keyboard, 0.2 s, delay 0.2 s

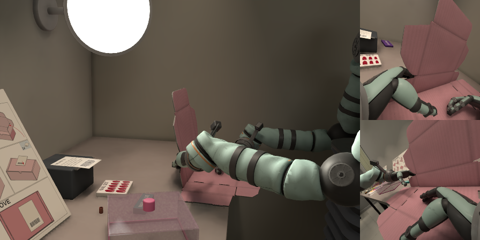R 172 319 1008, 8 37 -93, -100 6 -6, 81, tips 13 -11 103, 18 89 104, 5 88 105. L 53 287 939, 43 45 78, 90 -16 -41, 70, tips 13 -1 105, 17 -83 106, 3 -85 105. Base. Camera 1120, 0 17 98, 100 -3 0

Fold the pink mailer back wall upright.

L> a1 f5 w2 k1 q2 j7 x16 thumb 0 -1 -1 index -1 1 0
